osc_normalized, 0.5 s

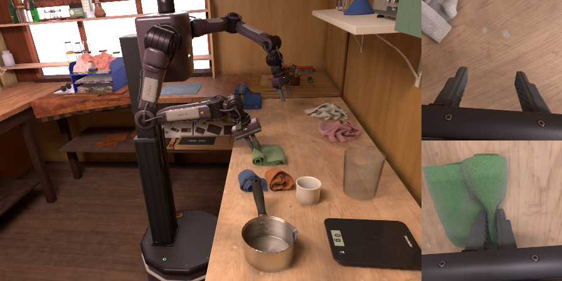R 415 -215 929, 37 0 -93, -93 0 -37, 10. L 582 224 1012, 31 0 -95, -55 -82 -17, 60. Base. Camera 404 -1392 1514, -13 90 -42, 99 11 -7

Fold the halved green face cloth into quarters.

[-0.126, -0.001, -0.104, -0.010, -0.165, -0.001, 0.88, -0.002, 0.000, 0.001, 0.000, 0.000, 0.000, -0.10, 0.000, 0.000, 0.000]
